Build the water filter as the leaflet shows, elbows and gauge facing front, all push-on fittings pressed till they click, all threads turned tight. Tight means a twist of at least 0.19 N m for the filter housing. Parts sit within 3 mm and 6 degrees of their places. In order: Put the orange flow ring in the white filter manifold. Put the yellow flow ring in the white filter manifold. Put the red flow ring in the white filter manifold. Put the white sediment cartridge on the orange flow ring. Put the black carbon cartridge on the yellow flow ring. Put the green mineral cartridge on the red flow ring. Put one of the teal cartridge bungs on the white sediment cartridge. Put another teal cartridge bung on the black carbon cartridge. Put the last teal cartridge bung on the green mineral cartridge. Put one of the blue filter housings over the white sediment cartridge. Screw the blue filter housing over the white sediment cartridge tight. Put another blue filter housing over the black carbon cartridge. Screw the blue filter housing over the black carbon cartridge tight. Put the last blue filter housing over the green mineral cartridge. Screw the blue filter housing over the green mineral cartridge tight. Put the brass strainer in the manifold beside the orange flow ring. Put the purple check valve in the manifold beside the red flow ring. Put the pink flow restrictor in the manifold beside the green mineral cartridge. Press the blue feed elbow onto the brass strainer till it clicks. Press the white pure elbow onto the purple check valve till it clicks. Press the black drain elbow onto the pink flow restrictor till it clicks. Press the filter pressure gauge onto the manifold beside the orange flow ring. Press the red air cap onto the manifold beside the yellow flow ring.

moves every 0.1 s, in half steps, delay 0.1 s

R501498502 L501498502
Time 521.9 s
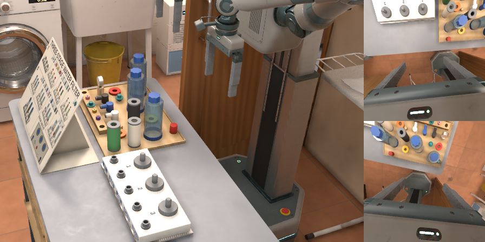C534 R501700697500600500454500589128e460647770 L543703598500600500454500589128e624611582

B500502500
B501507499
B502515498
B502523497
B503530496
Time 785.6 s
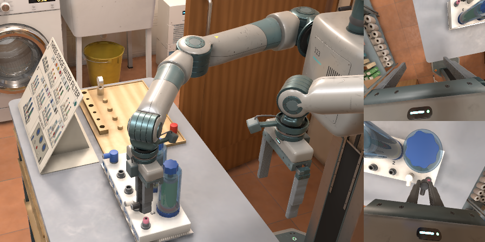C534 R492753510501600501547500412027e523676589 L569703475500600500466500594128e646610449

hold
hold
R501498504500502500500
hold
R503498503
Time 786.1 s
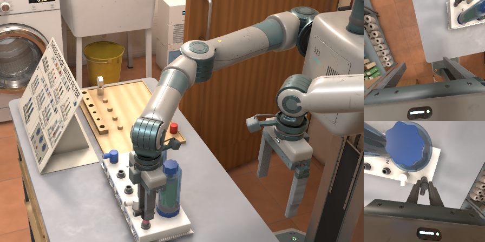C534 R493755508500600500547500412027e524677587 L568703476500600500466500594128e645610449

hold
hold
R500502506
R500506506499498502500
hold
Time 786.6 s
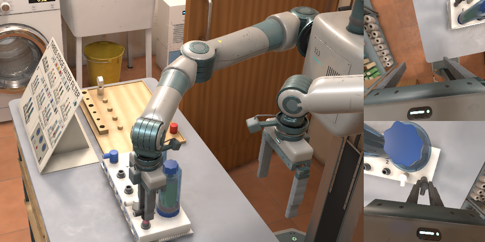C534 R493755508500600500546500411027e524677587 L568703475500600500466500594128e646610449

hold
hold
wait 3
R502498509
hold
hold
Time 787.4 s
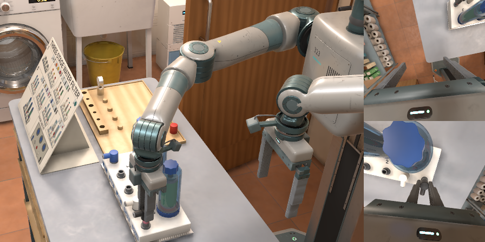C534 R493756508499600500547501412027e524678588 L568703475500600500466500594128e646610449

hold
hold
R502510501
R502520499
R502528501
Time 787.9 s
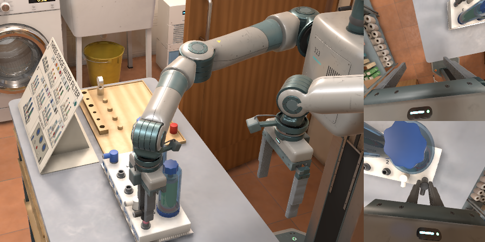C534 R493758508500600500547500412027e524679587 L568703475500600500466500594128e646610449

R500524500
R501522502
R501518502
hold
R501502504
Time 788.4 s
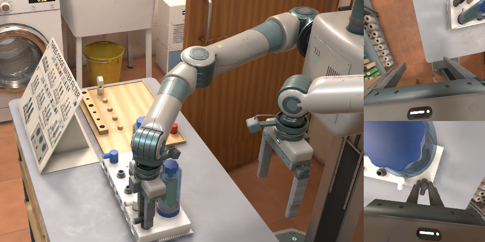C534 R493763508500600500547501412027e525682586 L568703475500600500466500594128e646610449

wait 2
R503506505
R502512507
R502520507
R502526507
R504532509
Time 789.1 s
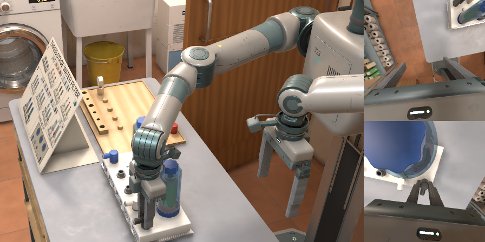C534 R493763508499600500547500412027e525682586 L569703476500600500466500594128e645610449

R504538509
R504538509501500498500
hold
hold
hold
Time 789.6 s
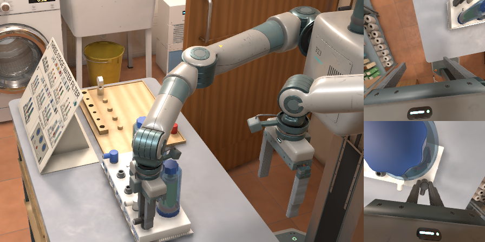C534 R493763508499600499547500412027e525682587 L569703476500600500466500594128e645610449

R502516507
R501500504
R501496502
R501496504501500498511
hold
hold
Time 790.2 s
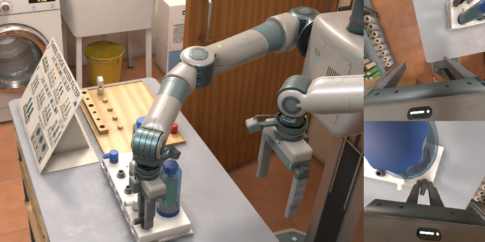C534 R492763508499600499547500412038e525682587 L568703475500600500466500594128e645610449

hold
hold
hold
R503498503
hold
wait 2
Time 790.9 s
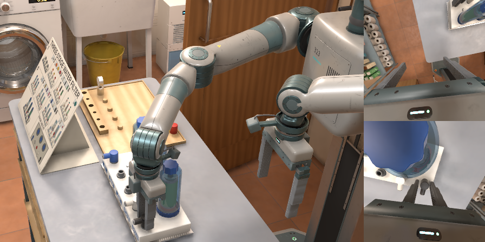C534 R493763508500600500547500412038e525682587 L568703475500600500466500594128e646610449

R501468502
R501436504
R499394512
R497376526
R486376558500502500500
R476394593500502500514
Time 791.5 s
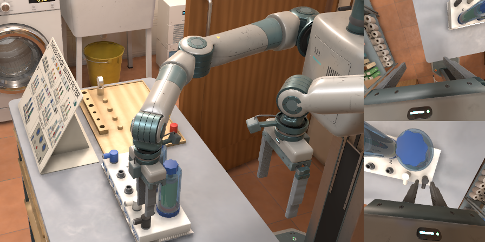C534 R492745510499600499547500412038e520669593 L568703475500600500466500594128e646610449

R467408618
R464416629501502498500
R464418629
R464420629
R464424629501502498500
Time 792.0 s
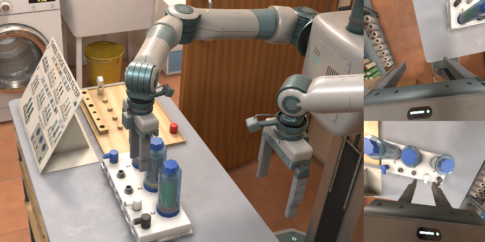C534 R485725535499600499546500411052e510657620 L568703476500600500466500594128e646610449

R463430633
R462442639502504499500e489468613
R458454644e494474612
R457468646
R459478648500502500500
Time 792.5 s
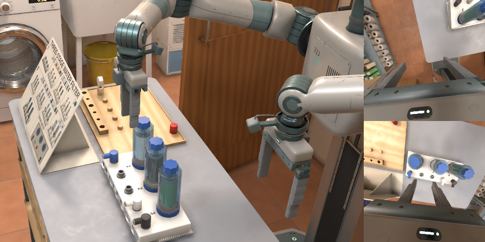C534 R477712562499600500544500410052e507651642 L568703475500600500466500594128e646610449

R459496648
R457512646500504500500
R458528644
R458534644
R460536645
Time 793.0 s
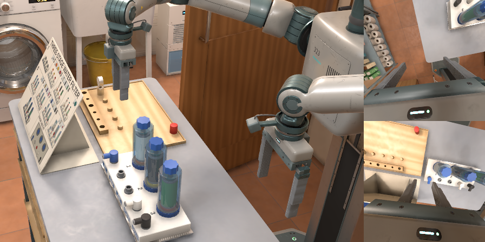C534 R466713597500600499543500410052e509654673 L568703476500600500466500594128e646610449

R460536645502502501500
R460536645e523524581
R459536642500504500500e527518576
R459536642e526522570
R459536642500504500500e526526563
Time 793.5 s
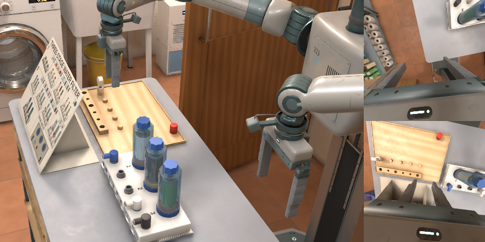C534 R457722628500600499541500409052e515659693 L568703476500600500466500594128e646610449

R459536642e524524554
R460536643
R460536643502502501500
R460536643
R459536642
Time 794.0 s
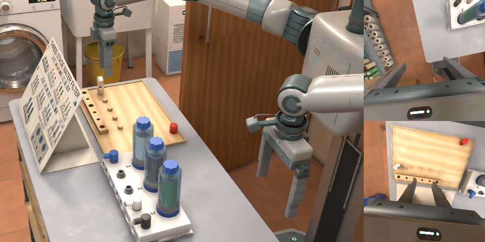C534 R447730660500600499540499408052e521664705 L568703476500600500466500594128e646610449

R459538640501502502500
R463554627501504502500
R470570608
R481580569
R491578533
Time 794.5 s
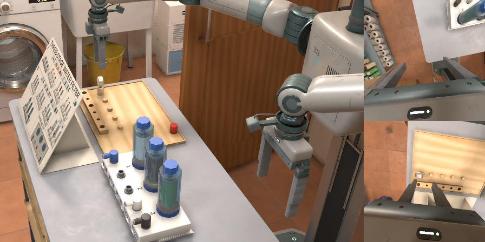C534 R439740686500600499538499407052e522670707 L568703476500600500466500594128e646610449

R498554508
hold
hold
hold
hold
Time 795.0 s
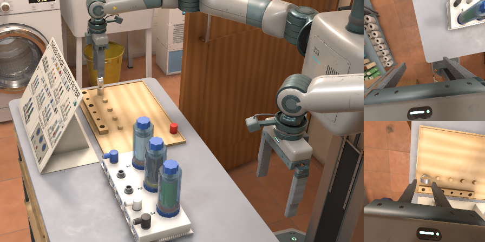C534 R438751691500600500538500407052e522675706 L568703476500600500466500594128e646610449

hold
hold
R503498497
R504496495
R504496495
hold
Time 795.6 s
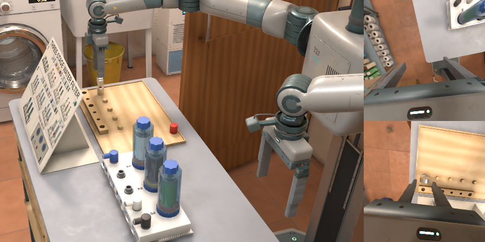C534 R438751690500600500538500407052e522675706 L568703476500600500466500594128e646610449

hold
R502498499
hold
R504500499
R506510500
R508524502
R508542502501500498500
R506552502
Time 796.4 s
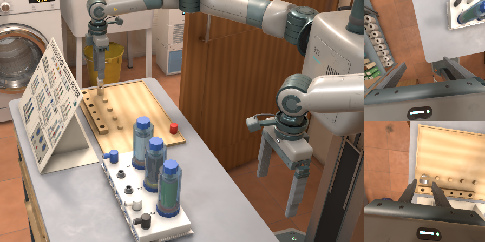C534 R438754690500600500538500407052e522676706 L568703476500600500466500594128e646610449

R504552499
R502540499
R502522499
hold
hold
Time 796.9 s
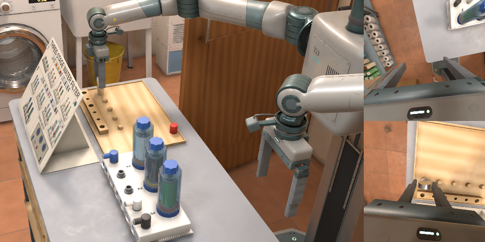C534 R439763690501600500538500407052e521680705 L568703476500600500466500594128e646610449

R502498499499500502460
R502498499499500502460
R504498499500500500460
R502498501500500500490
R502498501500500500490
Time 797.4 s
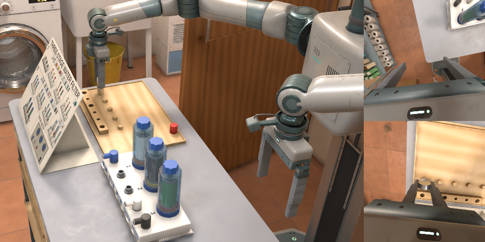C534 R439764690500600500538500407039e521680705 L568703476500600500466500594128e646610449

R502498501500500500490
hold
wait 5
R504498501
hold
hold
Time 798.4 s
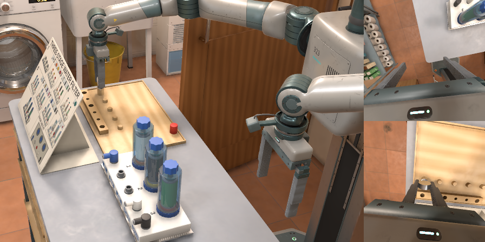C534 R439764690500600500538500407039e521680705 L568703476500600500466500594128e646610449

R504468499
R507440491e499468502
R512420458
R523424417
R533442381
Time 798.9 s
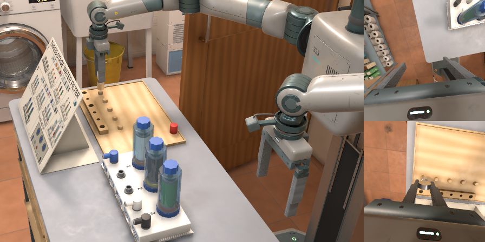C534 R440753684500600500538500407039e522674707 L568703476500600500466500594128e646610449

R538460361
R541472354
R539476351
R541478352e469488446
R541478354e466484437
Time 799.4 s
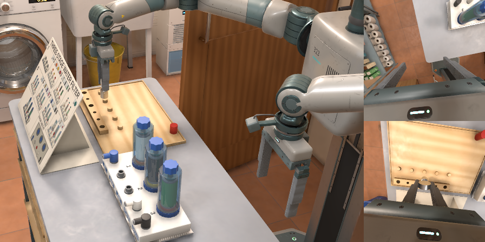C534 R447747656500600500538500407039e520671703 L568703476500600500466500594128e646610449

R541478354
R541476352498498499500
R541478352
R539478351
R539478353
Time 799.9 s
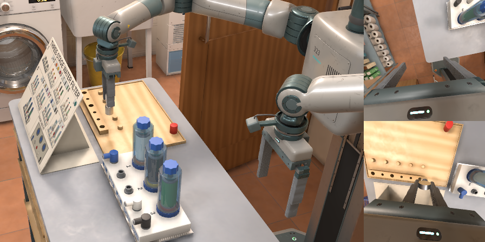C534 R455742623500600500538500408039e513668689 L568703476500600500466500594128e645610449

R541478354
R541478354e473484387
R541478354
R539484353
R541492354
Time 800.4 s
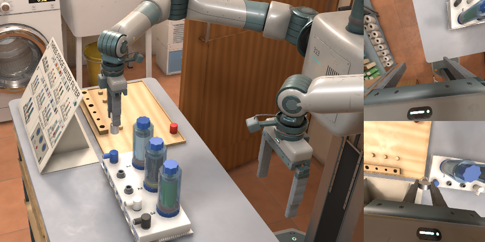C534 R464738587500600500538500408039e506665661 L568703476500600500466500594128e646610449

R540510357
R537528367
R527550402
R518560443
R508548477
